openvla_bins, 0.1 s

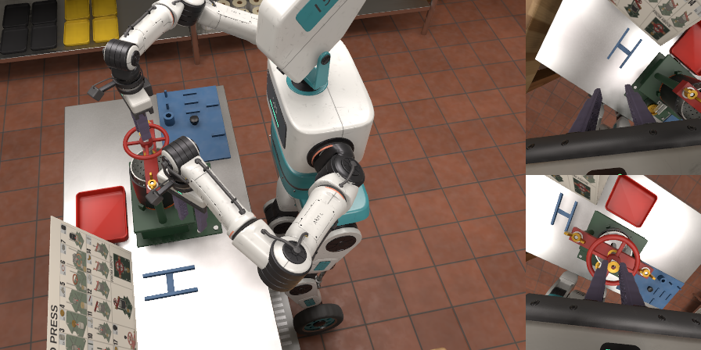R -309 -114 1359, -1 57 82, -52 -70 49, 22. L -169 108 1271, -1 58 82, -83 -46 31, 47. Base. Camera 1409, 1 -57 -82

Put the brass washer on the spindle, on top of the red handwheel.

128 130 130 128 128 128 30 128 128 128 128 128 128 93 128 128 128
